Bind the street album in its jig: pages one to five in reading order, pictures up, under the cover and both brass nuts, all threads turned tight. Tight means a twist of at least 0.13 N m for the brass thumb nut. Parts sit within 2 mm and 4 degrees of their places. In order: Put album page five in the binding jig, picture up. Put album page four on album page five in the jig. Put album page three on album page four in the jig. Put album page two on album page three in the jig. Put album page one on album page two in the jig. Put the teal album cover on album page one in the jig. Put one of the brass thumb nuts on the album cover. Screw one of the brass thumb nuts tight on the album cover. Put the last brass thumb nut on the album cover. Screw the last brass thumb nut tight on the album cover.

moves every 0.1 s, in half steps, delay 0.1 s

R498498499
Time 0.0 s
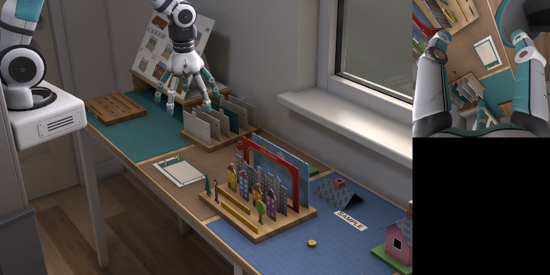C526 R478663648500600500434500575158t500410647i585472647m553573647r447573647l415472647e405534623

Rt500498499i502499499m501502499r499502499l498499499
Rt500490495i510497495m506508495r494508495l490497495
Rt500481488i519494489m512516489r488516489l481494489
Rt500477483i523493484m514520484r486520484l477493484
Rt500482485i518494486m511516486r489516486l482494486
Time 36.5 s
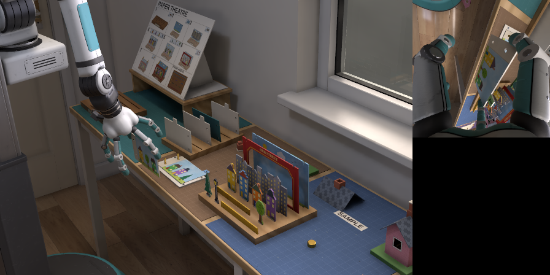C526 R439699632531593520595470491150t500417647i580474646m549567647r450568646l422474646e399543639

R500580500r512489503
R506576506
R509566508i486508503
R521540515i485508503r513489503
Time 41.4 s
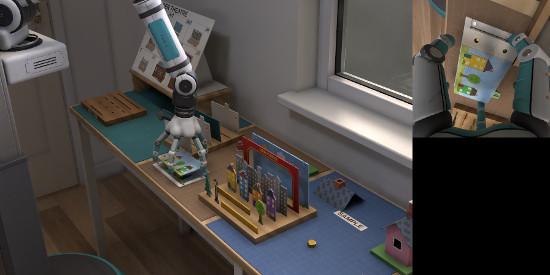C526 R470719660489599493599511494150t500417647i580474646m549567647r450568646l422474646e431566672

R497508501r521480504
R497510501502500497500
R496514500506500490500r522480504
R492516497510500485500t500498500i475515504m500501500r521481504l498500500
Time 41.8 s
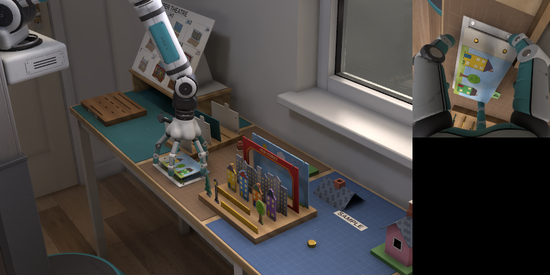C526 R470721661491599494599509494150t500417647i579474646m549567647r450568646l422474646e431567671

R493510496507500488500t500496499i478514505m502503499r520483505l496499500
Rt500499500i476514505m500501500r521481505l499500501
R497498498t500497500i480513506m502503500r519484506l497499500
R496496500t500498500i478514505m500501500r520483505l501500500
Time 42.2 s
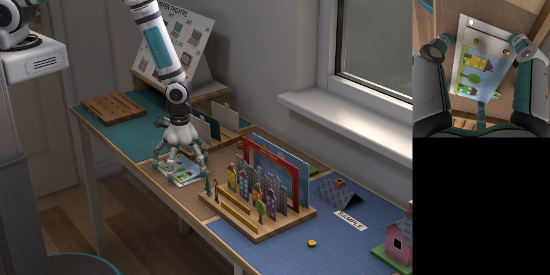C526 R469724660497600498600503494153t500415647i580474647m550568647r450568647l419474647e431567669

R496496500t500497500i481512506m502503500r518486506l497499500
Rt500494499i486510505m503505499r514490506l494498499
Rt500494498i488509504m504505498r513492505l493498498
Ri489508503r511493503
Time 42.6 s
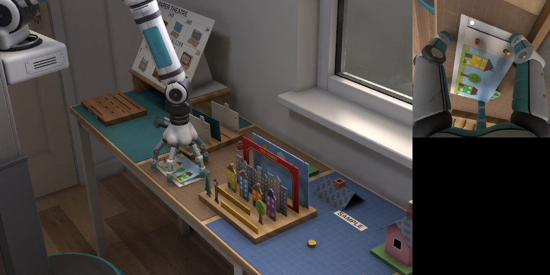C526 R469723660497600498600503494158t500409646i581475648m553573646r451570649l414472646e431567669

Ri491507503r510493503
Ri492506503r508494503
Ri493505502r507495502
Ri494504502r506496501
Ri496503501r505497501
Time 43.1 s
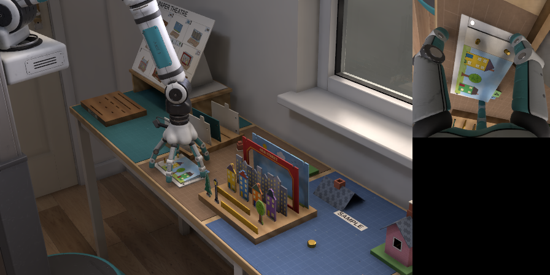C526 R469723660497600498600503494158t500406644i582476648m555575645r451571648l411471645e431567669

Ri497502500r503498500
Ri498501500r502498500
Ri499500500r501499500
Ri500499500r499500500
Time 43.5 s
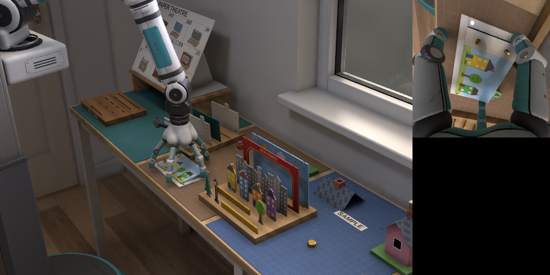C526 R469723660497600498600503494158t500406644i583475647m555575645r451571647l411471645e431567669

Ri501499500r499501500
Ri502498499r498501499
Ri503498498r497502498
Ri504497498r496503498
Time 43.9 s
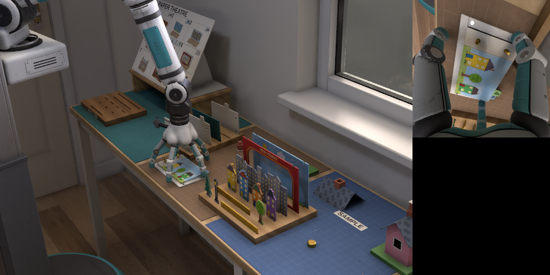C526 R469723660497600498600503494158t500406644i585474647m555575645r449572647l411471645e431567669

hold
Ri503499499r498502499
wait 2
R497478501
R497456498501500498500
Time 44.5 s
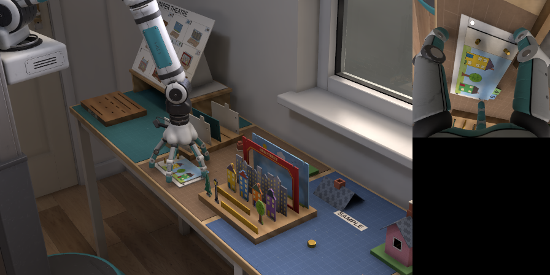C526 R469723660497600498600503494158t500406644i589471645m555575645r446575645l411471645e430566669

R497434498502500497500
R495426497503500495500
R497450498
R497482501
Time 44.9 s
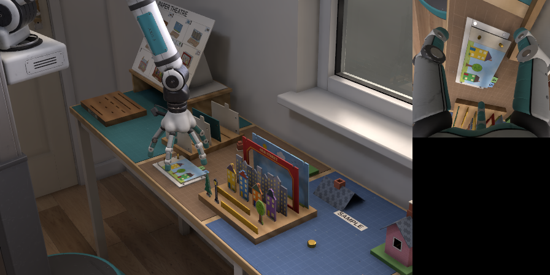C526 R469709659500600500600500494158t500406644i589471645m555575645r446576645l411471645e424555669

hold
hold
R498498499
hold
